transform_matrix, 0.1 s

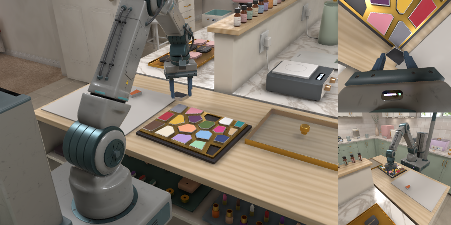R 584 112 59, 0 1 -100, -70 71 1, 52. Camera -381 -544 609, 71 53 -47, 57 -82 -5
matrix: -0.715 -0.699 -0.001 0.584 -0.699 0.715 0.006 0.112 -0.003 0.005 -1.000 0.059; gripper: 0.052

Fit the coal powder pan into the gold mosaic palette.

matrix: -0.708 -0.706 -0.001 0.569 -0.706 0.708 0.001 0.055 0.000 0.001 -1.000 0.059; gripper: 0.042
